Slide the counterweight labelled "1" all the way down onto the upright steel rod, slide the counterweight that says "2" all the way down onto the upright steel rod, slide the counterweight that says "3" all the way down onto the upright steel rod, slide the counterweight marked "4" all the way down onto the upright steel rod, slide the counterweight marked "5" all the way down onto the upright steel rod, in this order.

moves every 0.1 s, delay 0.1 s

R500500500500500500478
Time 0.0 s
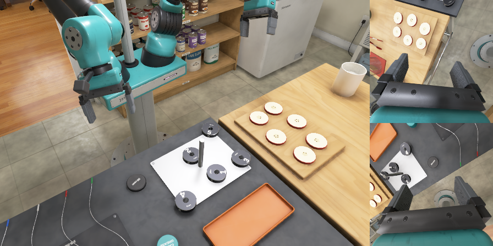C545 R452620378520590461402515484094 L563611469496583444433539563094

R506504502
R515510504499499500500
R525517505496497500500
R533523507492494501500
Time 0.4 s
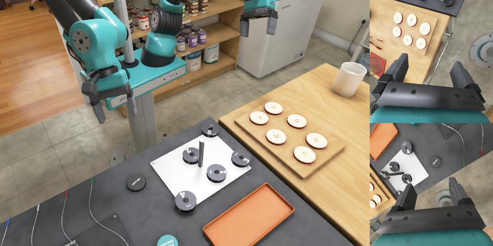C545 R457623379520590460403515483072 L563611469496583444433539563094

R539527508491493501500
R539527508491492500500
R538527508491492500500
R537526508491493500500
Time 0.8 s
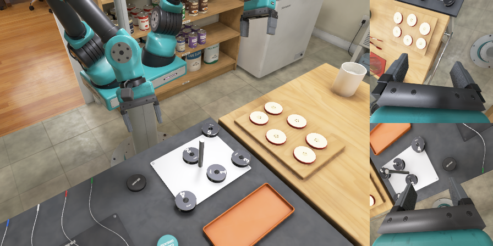C545 R473634382524584451405510471072 L563611469496583444433539563094

R538527507491492500500
R540529506490492500500
R541531503490492500500
R540532501491492500500
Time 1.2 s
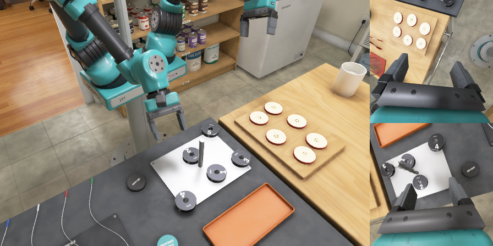C545 R490647385528577443409503459072 L563611469496583444433539563094

R535530498494495500500
R526525495497498499500
R516516494499499499500
R507509495
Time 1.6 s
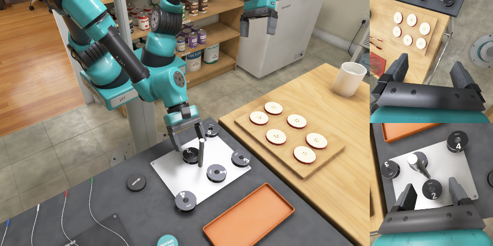C545 R504659384532573439411500454072 L563611469496583444433539563094

R502503497
R500501499
hold
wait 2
R500508501
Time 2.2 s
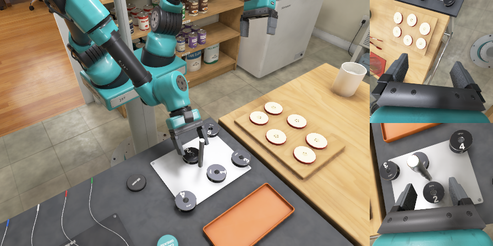C545 R505660383532573439412500453072 L563611469496583444433539563094

R500517501
R500521501
R500519501
R500512500
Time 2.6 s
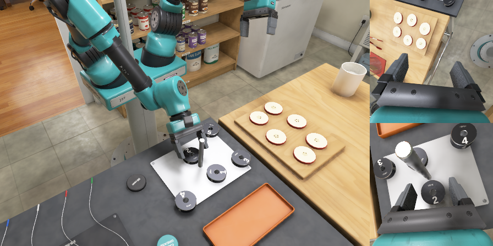C545 R505666383532573439412500453072 L563611469496583444433539563094

R500506500
R500502500
hold
hold
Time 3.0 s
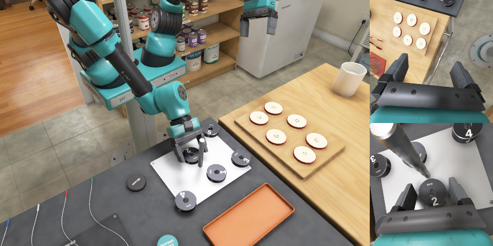C545 R505670383532573439412500453072 L563611469496583444433539563094

R500500500500500500475
hold
hold
hold
hold
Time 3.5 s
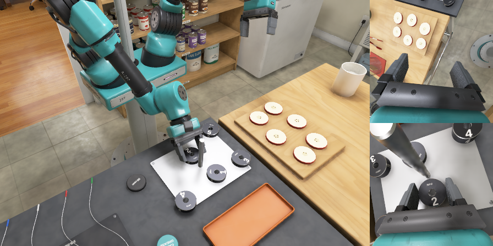C545 R505670383532572439412500453059 L563611469496583444433539563094

hold
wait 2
R493492496500499500500 L497503489500500501473
R484484491500498500500 L494508477
R473480483500496500500 L490514466500499503500
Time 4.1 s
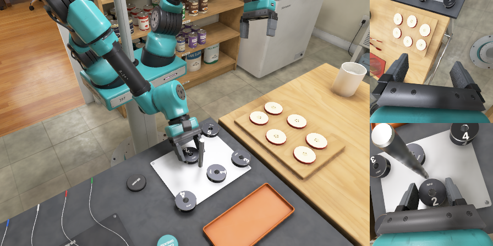C545 R503667382533572439412500452059 L562612466495583444433539563089

R463478478500494500500 L486518458500498506500
R457479475500493500500 L482521453500498507500
R458481475500493500500 L483521455500498508500
R464486478500496500500 L483521455500498508500
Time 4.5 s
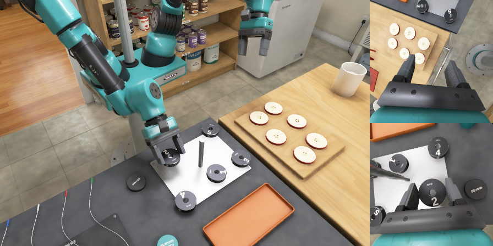C545 R486659372538573443417500445059 L555620448490582444428532561067

R471489483500498500500 L483522455499498508500
R481493489 L482523454499498508500
R491496495 L482522454499498507500
L483521455500498507500
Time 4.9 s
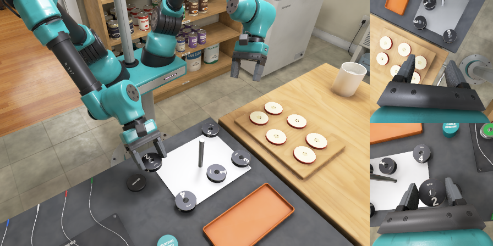C545 R475655366540573444419500442059 L547630428481581444423523559067

L483522454500498508500
L483522455499498508500
L483522455499499508500
L482522455499498508500
